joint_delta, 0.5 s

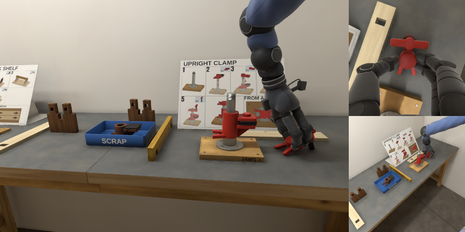R joints 102 26 -127 79 -68 -6 -70, 951 -328 44, 22 -33 -92, -83 -55 0, 37, tips 0 -30 176, 15 30 178, -15 29 178. Torso joints 747. Base. Camera 241 -303 311, 85 45 -29, 46 -89 -3

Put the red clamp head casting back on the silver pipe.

R538507516521464518504483t500529488i500474491m500475491 B500500500
